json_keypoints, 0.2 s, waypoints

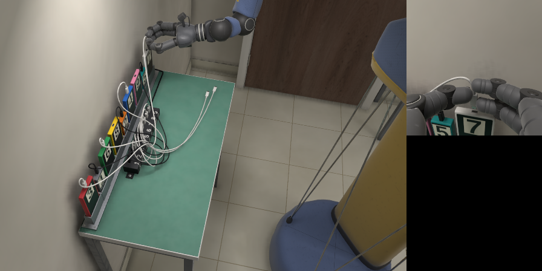R 589 -742 1008, 89 -41 -20, -43 -90 -6, 1, tips 0 -14 159, 15 5 160, -15 14 160. Base. Camera 896 324 1889, -28 -54 -79, -91 41 4
{"arm": {"points": [482.0, -693.5, 1032.0, 593.4, -733.0, 1008.6, 584.5, -751.8, 1007.3], "thumb": [0.0, -14.0, 159.3], "index": [15.2, 4.9, 160.0], "middle": [-15.2, 13.8, 160.5]}, "base": [0.0, 0.0, 0.000]}

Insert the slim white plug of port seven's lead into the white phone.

{"arm": {"points": [485.8, -694.5, 1027.5, 597.0, -734.9, 1004.6, 588.2, -753.2, 1003.3], "thumb": [0.0, -7.2, 155.2], "index": [15.2, 0.7, 157.8], "middle": [-15.2, 9.2, 158.3]}, "base": [0.0, -0.1, 0.000]}
